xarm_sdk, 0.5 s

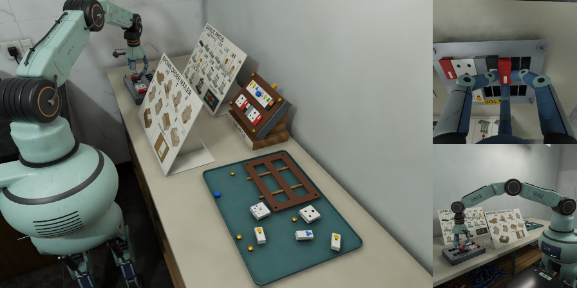R 588 -330 78, 1 3 -100, 92 -40 0, 19, tips 0 -18 146, 16 10 146, -13 9 145. Base. Camera -855 -244 792, 73 -25 -64, -32 -95 0
arm.set_servo_cartesian([588.3, -330.1, 77.7, -179.9, -1.7, 66.4])
arm.set_gripper_position(113)
arm.move_thumb(0.0, -18.2, 145.5)
arm.move_index(15.9, 9.8, 145.6)
arm.move_middle(-12.9, 8.7, 145.1)
base.move(0.0, 0.0, 0.0)

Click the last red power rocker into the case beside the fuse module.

arm.set_servo_cartesian([588.6, -330.3, 65.9, -179.9, -1.7, 66.4])
arm.set_gripper_position(24)
arm.move_thumb(1.0, -4.7, 139.0)
arm.move_index(0.9, -3.2, 135.6)
arm.move_middle(-2.8, 3.7, 140.0)
base.move(0.2, -0.2, 0.0)
